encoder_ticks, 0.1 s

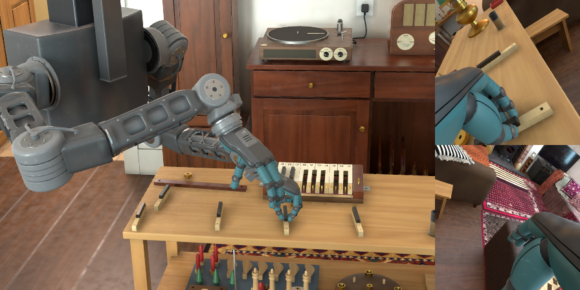R joints 82 31 -75 101 -129 87 -113, 587 -61 345, 0 0 -100, 100 0 0, 96, tips 15 -12 123, 21 106 124, 4 106 125, -13 107 122. L joints -28 11 5 124 -13 -69 46, 362 363 28, 1 0 -100, -76 -65 -1, 7, tips 15 -35 124, 24 -57 125, 6 -58 125, -10 -40 63. Torso joints 394. Base. Camera 1409 -1121 1019, -60 69 -39, 76 64 -4
2978,2397,1190,3202,576,3040,758,96,15,-12,123,21,106,124,4,106,125,-13,107,122,1729,2178,2106,3461,1898,1263,2573,7,15,-35,124,24,-57,125,6,-58,125,-10,-40,63,394,0,0,2048

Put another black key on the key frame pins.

2978,2396,1190,3201,576,3040,758,96,15,-12,123,21,106,124,4,106,125,-13,107,122,1729,2182,2113,3488,1908,1238,2563,0,16,-47,120,23,-50,123,6,-52,123,-10,-40,62,394,0,0,2048
